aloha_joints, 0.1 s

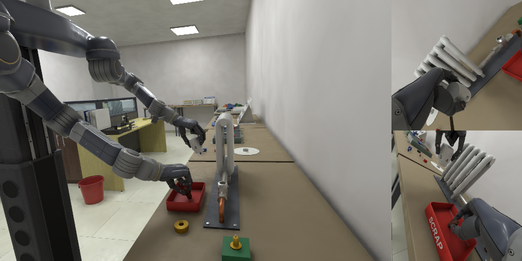R joints -100 51 125 91 26 -51 -103, 410 80 41, 30 25 -92, 65 66 39, 1, tips 16 36 124, 16 60 126, 7 44 65, -10 42 57, -22 41 52. L joints 95 79 -132 122 -12 -32 76, 410 303 150, 33 9 -94, -93 19 -31, 40, tips 15 -19 124, 24 -74 125, 6 -73 125, -10 -43 56, -22 -42 51. Torso joints 715. Base. Camera 588 -560 375, -19 96 -19, 98 19 -6
[1.665, 1.372, -2.299, 2.121, -0.211, -0.555, 1.331, 0.42, 0.015, -0.019, 0.124, 0.024, -0.074, 0.125, 0.006, -0.073, 0.125, -0.010, -0.043, 0.056, -0.022, -0.042, 0.051, -1.751, 0.895, 2.185, 1.591, 0.457, -0.885, -1.792, 0.01, 0.016, 0.036, 0.124, 0.016, 0.060, 0.126, 0.007, 0.044, 0.065, -0.010, 0.042, 0.057, -0.022, 0.041, 0.052, 0.715, 0.000, 0.000, 0.000]

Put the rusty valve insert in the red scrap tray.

[1.663, 1.374, -2.297, 2.122, -0.208, -0.556, 1.332, 0.26, 0.017, -0.046, 0.117, 0.021, -0.060, 0.122, 0.007, -0.061, 0.121, -0.011, -0.042, 0.056, -0.021, -0.041, 0.052, -1.745, 0.893, 2.184, 1.581, 0.449, -0.881, -1.791, 0.04, 0.016, 0.033, 0.124, 0.016, 0.062, 0.126, 0.007, 0.044, 0.066, -0.010, 0.041, 0.058, -0.022, 0.040, 0.053, 0.714, 0.000, 0.000, 0.000]
